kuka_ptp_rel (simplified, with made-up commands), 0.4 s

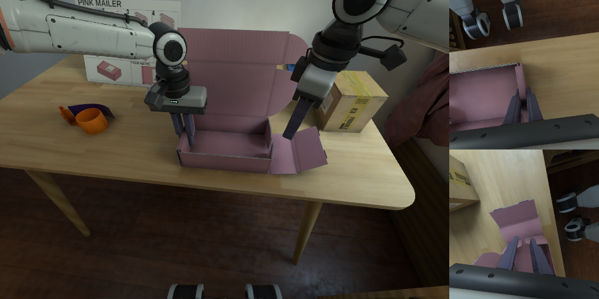R joints 98 40 -84 100 97 -95 1, 470 -162 115, 6 6 -100, -86 51 -2, 30. L joints 111 20 -121 84 113 -71 49, 511 109 31, 1 0 -100, 10 99 0, 12. Torso joints 208. Base. Head 0 50. Camera 145 0 423, 65 0 -76, 0 -100 0

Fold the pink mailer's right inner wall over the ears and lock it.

R: PTP_REL {A1 1.42, A2 8.20, A3 -2.63, A4 2.96, A5 0.26, A6 -1.29, A7 26.84}
L: GRIP(9.4)
